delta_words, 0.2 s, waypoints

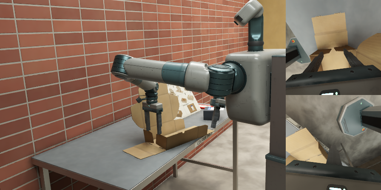R 391 545 1641, -27 94 -21, 12 -18 -98, 0. L 29 525 1568, 0 100 0, -62 0 78, 87. Base. Camera 624, -1 20 98, 100 6 0

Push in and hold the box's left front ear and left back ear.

R right 11 down 16 near 9 tipaway 0 L right 1 down 8 near 2 tipaway 0 open 1 B500500500
